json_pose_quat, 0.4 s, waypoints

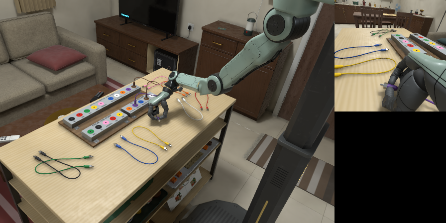R 561 45 25, -40 29 -87, 55 83 3, 0, tips 23 41 129, 25 66 130, 8 53 77, -14 50 69. Base. Camera -179 964 931, 49 -65 -58, -76 -64 9
{"arm": {"position": [0.561, 0.045, 0.025], "rotation": [0.240, -0.275, -0.927, -0.087], "gripper": 0.000, "thumb": [0.023, 0.041, 0.129], "index": [0.025, 0.066, 0.130], "middle": [0.008, 0.053, 0.077], "ring": [-0.014, 0.050, 0.069]}, "base": [0.000, 0.000, 0.000]}

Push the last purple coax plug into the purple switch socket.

{"arm": {"position": [0.562, 0.049, 0.033], "rotation": [0.240, -0.275, -0.927, -0.088], "thumb": [0.023, 0.045, 0.126], "index": [0.026, 0.062, 0.128], "ring": [-0.014, 0.052, 0.067]}}
